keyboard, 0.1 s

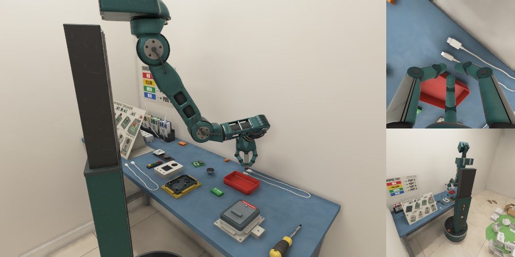R 258 521 943, 12 99 8, 75 -3 -66, 19, tips 0 -18 153, 15 9 152, -15 9 152. Base. Camera 1404, 0 33 94, 100 0 0

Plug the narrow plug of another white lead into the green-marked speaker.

> f2 w1 q1 j1
